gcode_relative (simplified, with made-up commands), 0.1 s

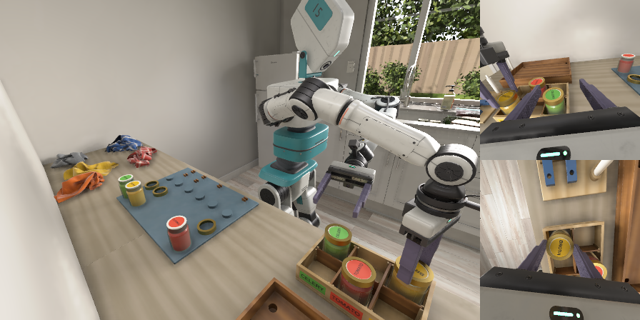R 587 -418 970, 1 1 -100, -27 -96 -1, 68. L 384 -379 1022, 10 -96 -26, -99 -11 1, 99. Base. Camera 580 -917 1419, -67 62 -42, 70 71 -7

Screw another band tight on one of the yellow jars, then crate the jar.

T1 G91 G1 X0.0 Y0.0 Z0.0 A0.0 B0.0 C0.0 S82.5
